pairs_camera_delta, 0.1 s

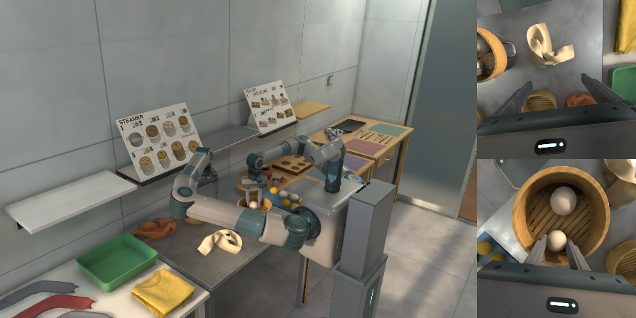R 80 247 1985, -1 91 40, -100 3 -9, 48. L -162 219 1783, -1 92 40, -67 29 -69, 128. Base. Camera 1126, 1 -92 -40

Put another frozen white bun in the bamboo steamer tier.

R: position x=+0 y=+0 z=+0 rotation rx=+0.0 ry=+0.0 rz=-0.1 grip=+12 | L: position x=+0 y=+0 z=+0 | base forward=+0 left=+0 turn_left=+0.0
